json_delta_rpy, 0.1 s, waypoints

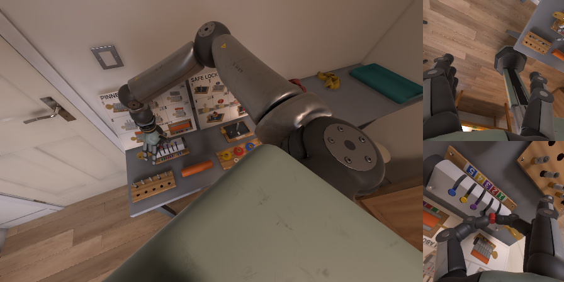R 549 -97 94, -1 2 -100, -44 90 2, 6, tips 0 -15 128, 23 84 143, 0 9 130, -23 79 145. L 454 322 430, 0 0 -100, 0 -100 0, 126, tips 0 76 145, 23 -74 147, 0 -74 147, -23 -74 147. Base. Head -41 56. Camera 109 -46 689, 42 -37 -83, -66 -75 0

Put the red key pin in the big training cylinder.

{"right": {"position": {"x": 16.4, "y": -17.8, "z": -8.6}, "rotation": {"roll": 0.0, "pitch": 0.2, "yaw": 4.4}, "grip": 0.00, "thumb": {"thumb_x": 0.0, "thumb_y": 5.4, "thumb_z": -2.4}, "index": {"index_x": 0.0, "index_y": 4.8, "index_z": -3.7}, "middle": {"middle_x": 0.0, "middle_y": -9.8, "middle_z": -5.2}, "ring": {"ring_x": 0.0, "ring_y": -0.6, "ring_z": 0.2}}, "left": {"position": {"x": 0.3, "y": -0.3, "z": -0.5}, "rotation": {"roll": 0.1, "pitch": 0.0, "yaw": 0.0}}, "base": {"forward": 0.4, "left": -0.4, "turn_left": 0.0}, "head": {"pan": 0.3, "tilt": -0.3}}
